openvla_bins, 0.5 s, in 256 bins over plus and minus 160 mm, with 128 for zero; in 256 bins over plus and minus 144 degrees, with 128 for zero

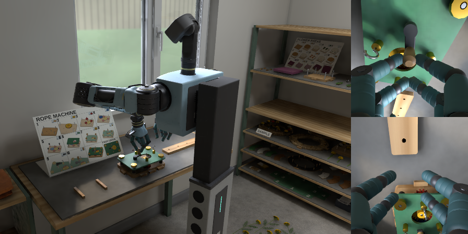R -71 110 1727, -4 94 34, 65 29 -71, 34, tips 19 -26 131, 19 25 131, -19 25 131, -19 -25 131. L -178 159 1616, 8 89 45, -82 -20 54, 13, tips 18 14 130, 19 -15 131, -19 -6 127, -19 5 127. Base. Camera 820, 4 -94 -34

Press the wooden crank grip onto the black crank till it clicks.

128 128 128 128 128 128 78 128 128 128 128 128 128 128 128 128 128 128 128 128 126 127 128 128 128 0 128 127 128 128 129 128 128 128 128 128 128 128 128 128 128
